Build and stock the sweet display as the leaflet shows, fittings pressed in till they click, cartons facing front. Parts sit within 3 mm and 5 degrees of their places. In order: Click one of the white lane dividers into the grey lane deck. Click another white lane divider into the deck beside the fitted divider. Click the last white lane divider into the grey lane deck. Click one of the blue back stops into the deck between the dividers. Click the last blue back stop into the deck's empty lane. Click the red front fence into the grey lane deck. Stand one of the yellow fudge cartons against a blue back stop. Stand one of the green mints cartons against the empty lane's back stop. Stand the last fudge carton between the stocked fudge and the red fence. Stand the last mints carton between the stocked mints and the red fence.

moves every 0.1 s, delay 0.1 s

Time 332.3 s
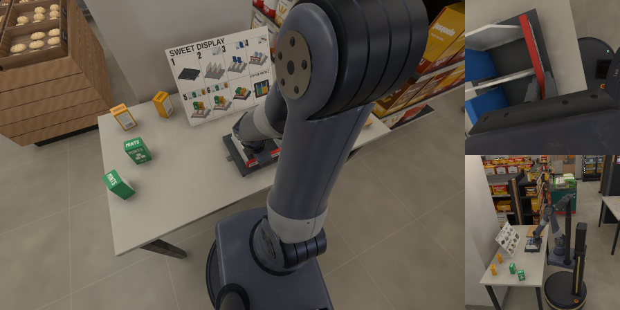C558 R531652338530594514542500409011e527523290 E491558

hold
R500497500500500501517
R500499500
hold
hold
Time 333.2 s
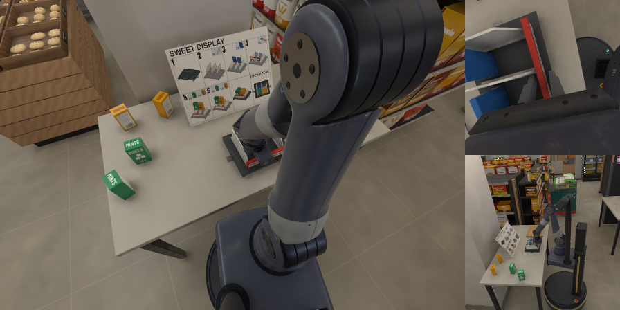C558 R531649338529595514542500409028e528523288 E491558

R495459504500499500500
R487458508500498500500
R473466517500495500500
R461479524500492500500
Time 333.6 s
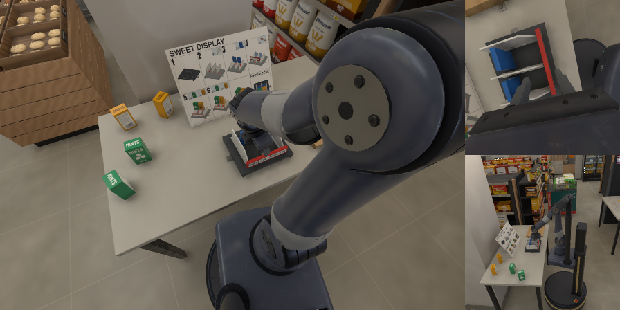C558 R527632340529595515544501410056e532520275 E491558

R452491529499490500500
R448497531500489500500
R446500532501489500500
R446500532501489501500
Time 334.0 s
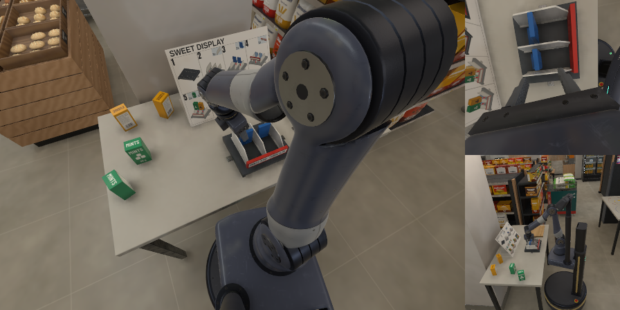C558 R506628353527595519557500418062e526521282 E491558

R446500533501489501500
R448500532501489500500
R448501532501489500500
R447500532501489500500
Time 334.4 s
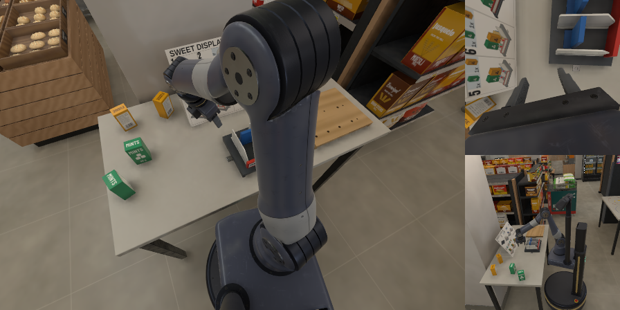C558 R482628367523594524570501428062e514527295 E491558

R446500532501489500500
R446500532502489500500
R447500532502489500500
R448499532502489499500
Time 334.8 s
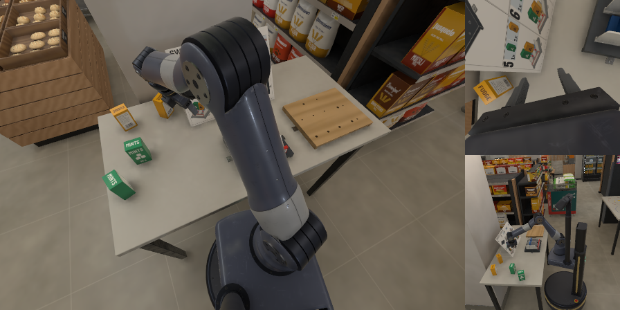C558 R459628381520594529581501441062e500537306 E491558

R448499532502489499500
R449499531502489500500
R455499528502490500500
R462499523502492499500
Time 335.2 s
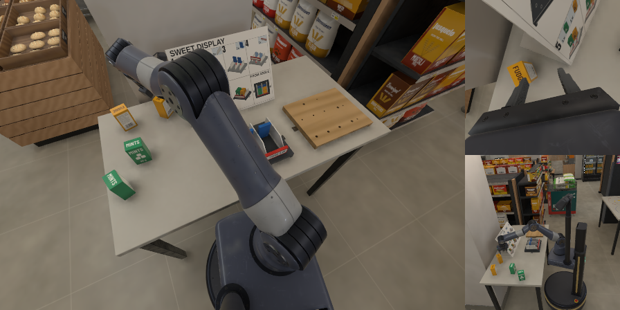C558 R436628394516593533589501454062e486552315 E491558

R476499514501495500500
R489499507501497500500
R497497503
hold
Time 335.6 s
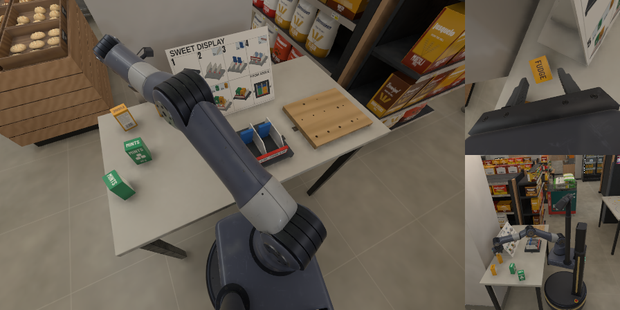C558 R427628400515592535592500461062e479565321 E491558

hold
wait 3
R502498499
hold
hold
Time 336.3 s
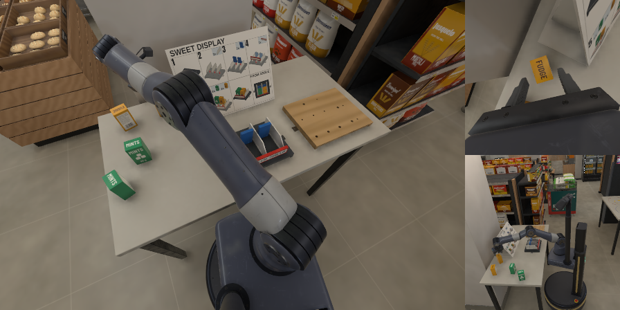C558 R427627400515592536592500461062e479565321 E491558

R501499499
hold
R501500500500500500497
R502505503500499500496
R504511507500499500497
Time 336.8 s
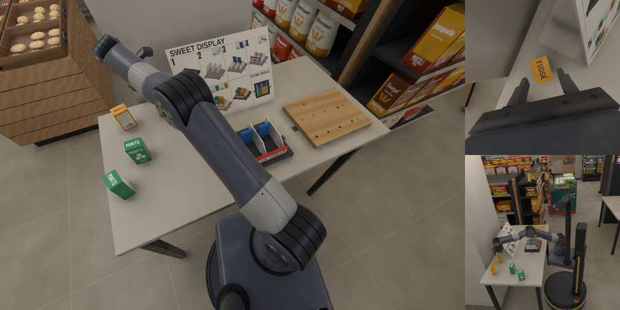C558 R427628400515592536592500461058e479565321 E491558

R505520510500498500500
R504526510500498500497
R503521506
R502511501500499500497
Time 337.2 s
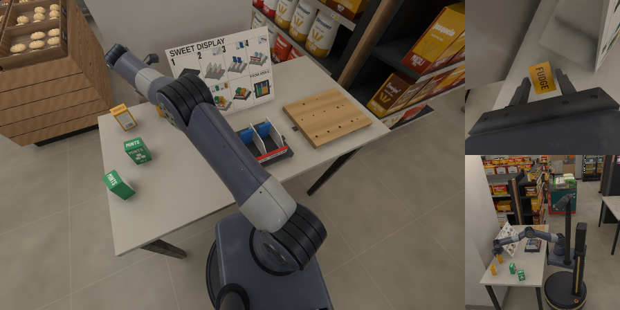C558 R428637404514592536593500463053e478569323 E491558

R501504499
R501500499501500501497
hold
R501498499500500500497
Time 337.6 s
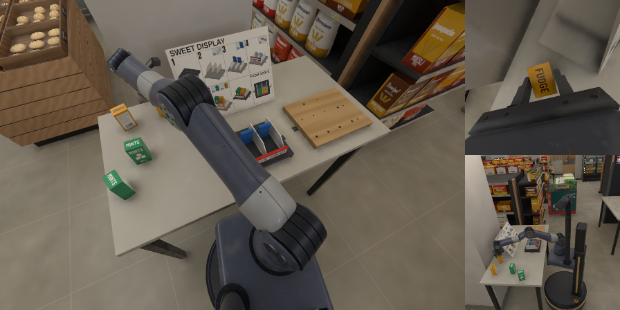C558 R428639405514592537593500464047e478570324 E491558

hold
R501499499500500500497
hold
R501499499500500500497
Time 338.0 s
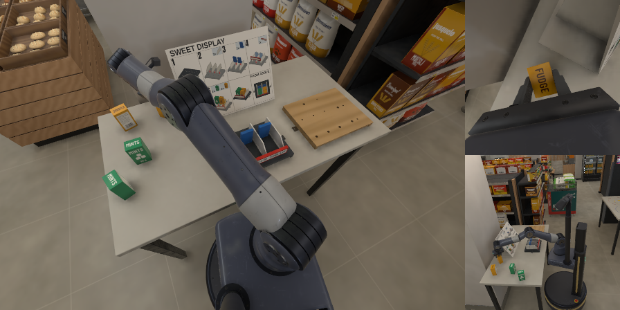C558 R428639405514592536593500464042e478570324 E491558

hold
hold
hold
R501494499
R502487498
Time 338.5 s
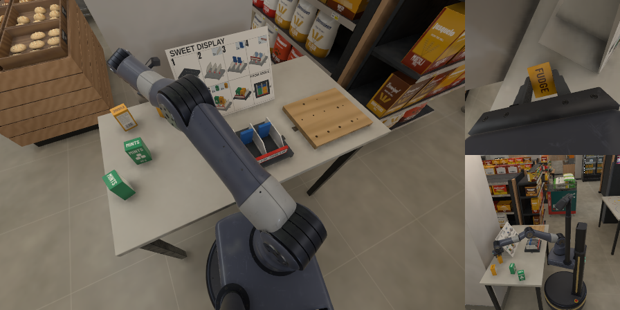C558 R428639405514592536593500464041e478570324 E491558

R505476494499497500500
R510469487497493499500
R518468474495486498500
R526471462493480498500
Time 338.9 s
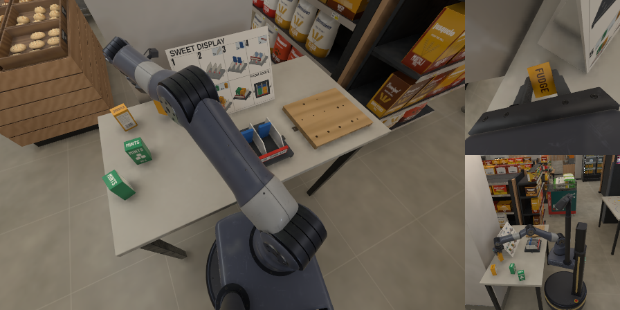C559 R431629401512593535596498471041e481563321 E491558

R531472454492475498500
R534472451491472498500
R538473451491470498500
R542475455492469498500
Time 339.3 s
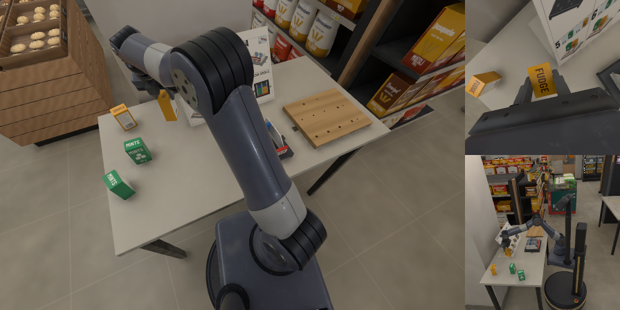C558 R444617381503596527599494510041e495541308 E491558

R549481464492467499500
R555488474492465500500
R558494484493465502500
R559498490495466503500
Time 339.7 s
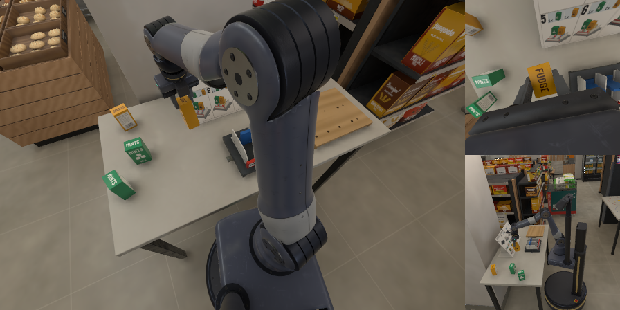C558 R465611367493599515582497557041e514527295 E491558

R558499492496468503500
R558499492497468503500
R558499492498467504500
R558499492498467506500
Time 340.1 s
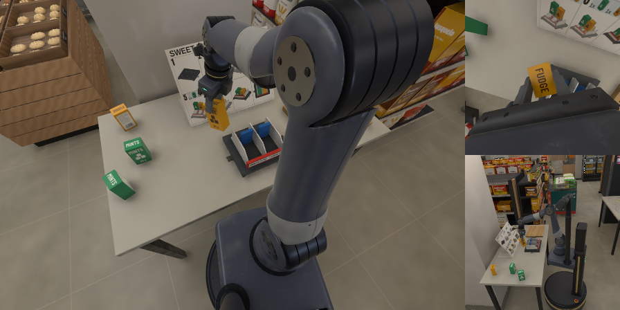C558 R490611363483598505546504589041e526523288 E491558

R558499492499467507500
R558500492501467507500
R557499492502468508500
R556499492502469509500
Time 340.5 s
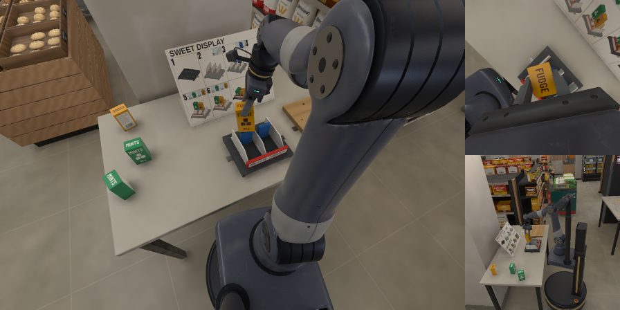C558 R514611360472596494498506600041e534522286 E491558

R549499494502473508500
R541501495502478507500
R526507497501485504500
R513515498501492502500
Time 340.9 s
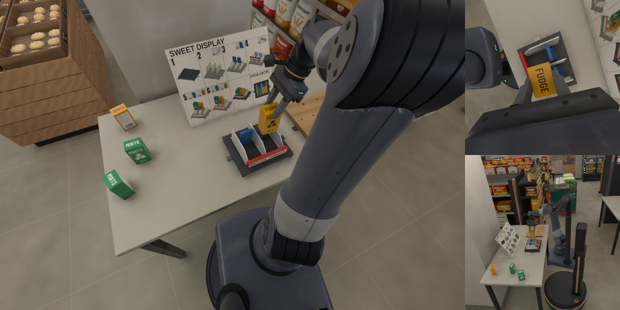C558 R534611357465592486462500593041e539523290 E491558

R504523499
R502526499
R501521499
R500512500
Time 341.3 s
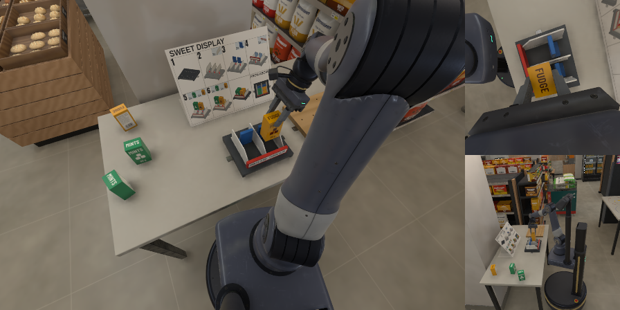C558 R536621357464592484458499591041e541524295 E491558

R500505500
hold
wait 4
R499500499
hold
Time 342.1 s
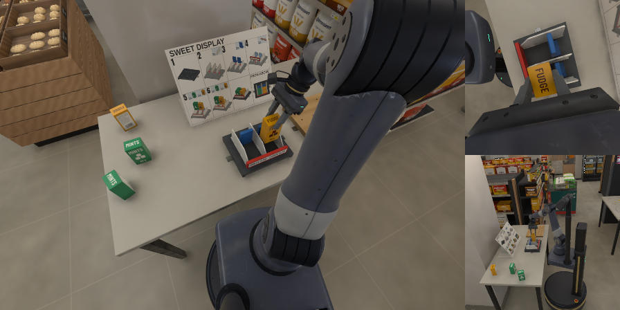C558 R536623357465592484459499591041e542525296 E491558

hold
hold
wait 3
R500502501
R499505502
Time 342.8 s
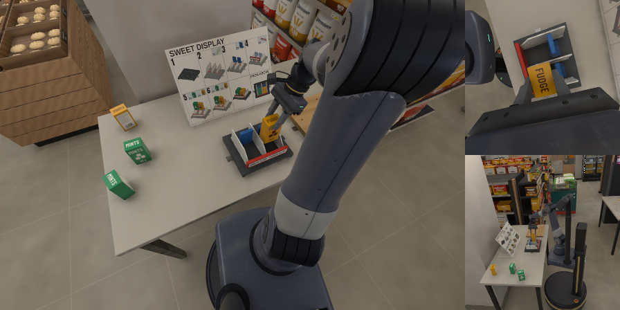C558 R535623357465592484459499591041e541525296 E491558

R498511503
R497516504
R498516505500499500500
R499513503
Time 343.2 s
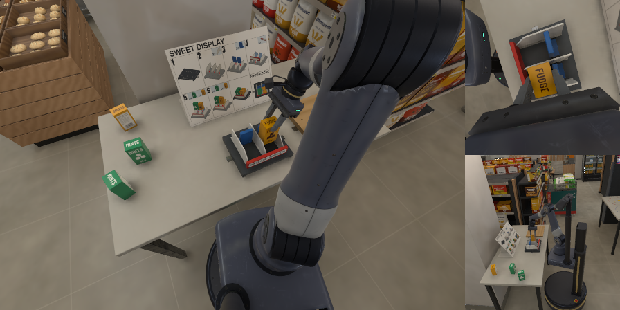C558 R534629359465592484458500591041e542526300 E491558

R500510501
R500507499
R500505500
R500503500
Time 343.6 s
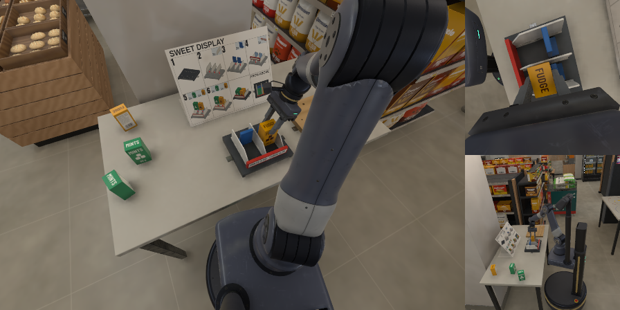C558 R534633359465592484458500591041e542528303 E491558

hold
hold
R500501499500500500508
hold
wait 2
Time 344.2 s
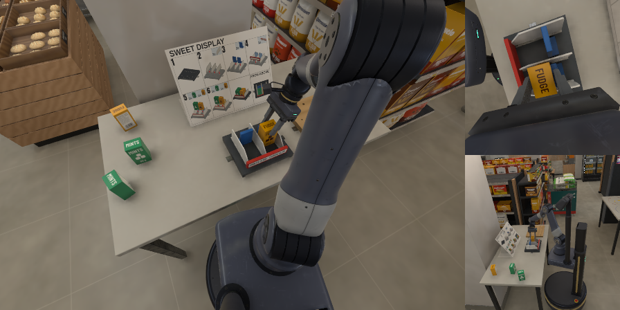C558 R534634359465592484458499591049e542528304 E491558

hold
hold
R500497500
R500493500
R500484499
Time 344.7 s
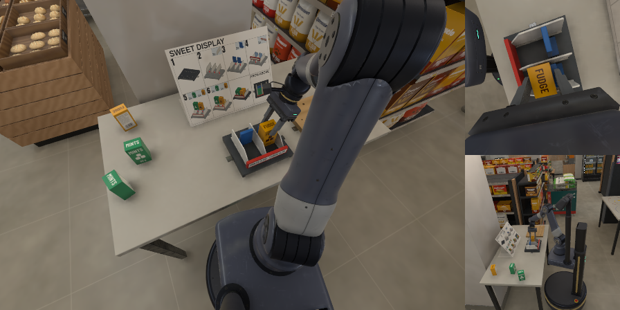C558 R534633360465592484458500591049e542528304 E491558

R500473499
R496468498500502500513
R488472494500504499500
R476481489500507498500
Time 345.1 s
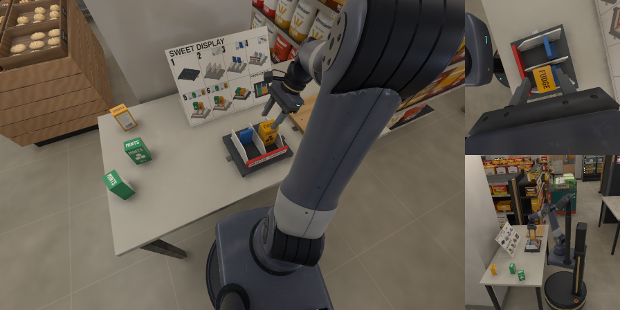C558 R533622359465592485460500591059e541526298 E491558

R462491483500511498500
R452498478500514497500
R447500476500515497500
R444499475500516497500
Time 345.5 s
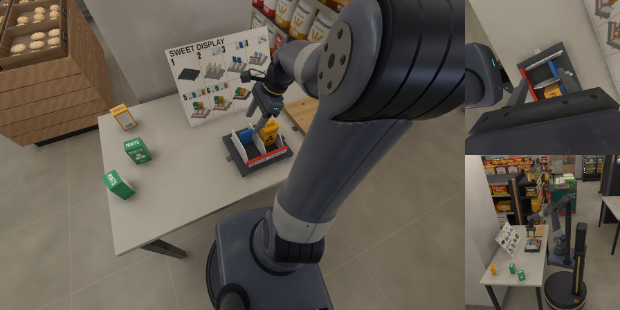C558 R515619351467594491476501597062e536522286 E491558

R444499475500516498500
R444500475500517498500
R444500475500517499500
R444499476500517499500
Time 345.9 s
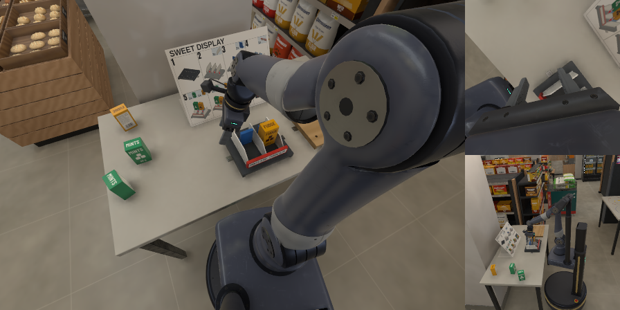C558 R491619341469595499500501600062e533520275 E491558

R444500475500517499500
R444500476501516500500
R444499476501516501500
R444499476501516501500
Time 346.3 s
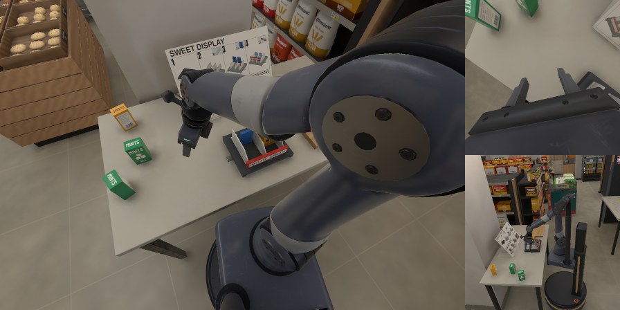C558 R467619330472596507525500597062e531520271 E491558

R444500475501517501500
R443501476501517501500
R444504476500516501500
R443510476501516502500
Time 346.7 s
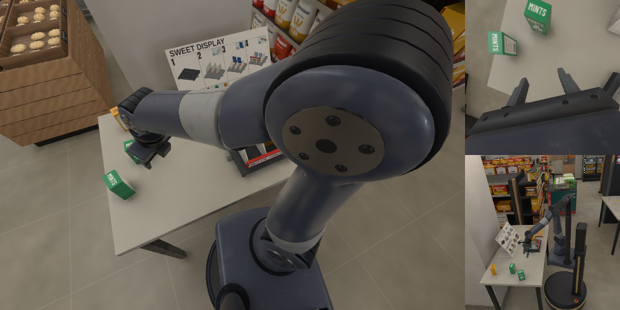C558 R443619320474595515549499587062e523521274 E491558

R444518476501516502500
R448521477501515502500
R454518480501514502500
R468510485501510502500
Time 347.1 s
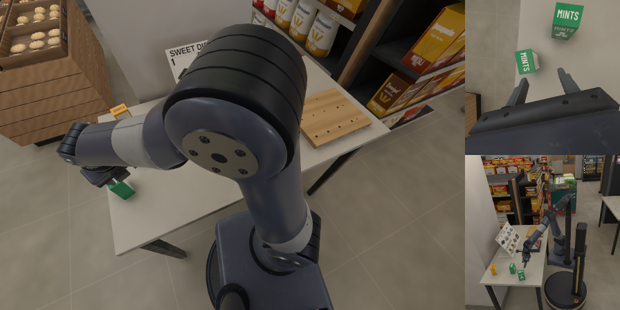C558 R420626309477595522567499574062e504526276 E491558

R481504491500506502500
R493500497
R498499500
hold
